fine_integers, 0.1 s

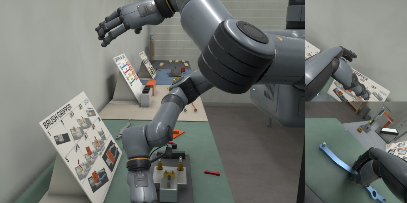R 460 177 17, -1 -1 -100, -13 99 -1, 10, tips 16 34 123, 25 60 125, 6 60 124, -13 40 60. L 540 3 500, 49 -68 -55, -80 -60 4, 96, tips 17 13 122, 29 -106 123, 6 -107 125, -18 -107 121. Base. Camera 444 855 505, 1 -97 -23, -100 -1 0
46018,17699,1694,2096,-31277,91,1005,1637,3355,12309,2469,6017,12468,560,6004,12444,-1326,4033,5964,54014,255,50016,21834,-10517,11452,9600,1685,1264,12196,2906,-10596,12350,560,-10688,12460,-1800,-10704,12098,0,0,0

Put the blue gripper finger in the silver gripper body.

46033,17706,2177,2100,-31281,96,0,1969,6074,11188,2366,4699,11989,560,4695,11837,-1324,4129,5757,54004,261,50019,21834,-10519,11455,9600,1683,1261,12197,2906,-10594,12350,560,-10686,12460,-1799,-10705,12098,-16,-2,1
